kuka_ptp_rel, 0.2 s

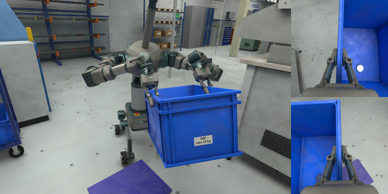R joints 114 30 -67 92 41 -83 -117, 781 -139 830, 79 -3 -61, -10 -99 -8, 12. L joints 107 36 -58 106 41 -88 -132, 730 158 828, 80 -4 -60, -10 -99 -8, 12. Torso joints 48. Base. Camera 1388 -354 1135, -88 26 -40, 27 96 2

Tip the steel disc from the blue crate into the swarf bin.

R: PTP_REL {A1 -0.02, A2 -0.04, A3 -0.02, A4 -0.10, A5 -0.01, A6 0.05, A7 -0.03}
R: GRIP(0.5)
L: PTP_REL {A1 -0.02, A2 -0.01, A3 -0.01, A4 -0.08, A5 0.00, A6 0.06, A7 -0.03}
L: GRIP(0.0)
SET_base({forward -33.7, left -30.6, turn_left 6.99})
